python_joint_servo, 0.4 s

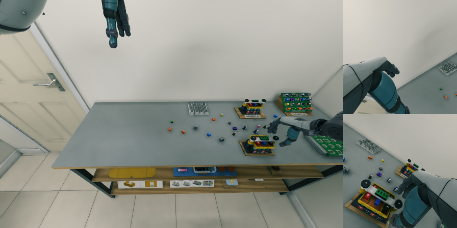R joints 57 97 -61 114 64 -33 35, 554 -564 114, 0 0 -100, 100 0 0, 60, tips 22 16 153, 33 98 155, 9 96 154. L joints 110 42 -50 113 69 -111 57, 655 159 553, 0 0 -100, -100 0 0, 119, tips 21 14 152, 30 -130 154, 6 -130 154. Torso joints 498. Base. Camera 186 -1 648, 72 -1 -70, -2 -100 0
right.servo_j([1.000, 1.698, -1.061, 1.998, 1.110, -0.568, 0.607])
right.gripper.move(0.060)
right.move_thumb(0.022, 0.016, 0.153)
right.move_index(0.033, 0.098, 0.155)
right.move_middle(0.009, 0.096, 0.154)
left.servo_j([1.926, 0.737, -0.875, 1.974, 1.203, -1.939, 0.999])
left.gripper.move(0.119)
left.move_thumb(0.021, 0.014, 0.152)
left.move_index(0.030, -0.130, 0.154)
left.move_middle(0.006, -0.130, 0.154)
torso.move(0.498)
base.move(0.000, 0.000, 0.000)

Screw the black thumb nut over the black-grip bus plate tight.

right.gripper.move(0.047)
right.move_thumb(0.022, 0.024, 0.153)
right.move_index(0.033, 0.090, 0.155)
right.move_middle(0.009, 0.090, 0.154)
